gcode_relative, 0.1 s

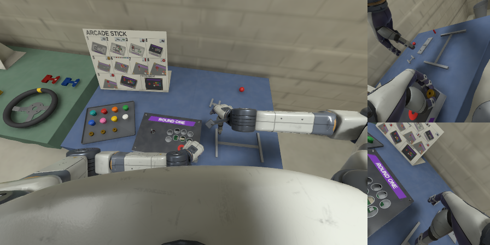R 412 -174 163, 0 0 -100, 99 14 0, 95, tips 15 -9 124, 23 101 126, 6 102 126, -10 40 66, -21 39 60. L 273 -66 79, 0 0 -100, -74 67 0, 17, tips 16 -32 124, 24 -64 125, 6 -65 125, -10 -43 56, -22 -42 51. Base. Head -3 62. Camera 114 -3 728, 47 -2 -88, -5 -100 0

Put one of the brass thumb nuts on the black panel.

T1 G91 G1 X0.0 Y0.0 Z0.0 A0.0 B0.0 C0.0 S94.8
T2 G91 G1 X0.0 Y0.0 Z0.0 A0.0 B0.0 C0.0 S2.9
T2 M100 (thumb) -0.3 3.1 1.4
T2 M100 (index) 0.0 -2.3 0.4
T2 M100 (middle) 0.1 -2.6 0.6
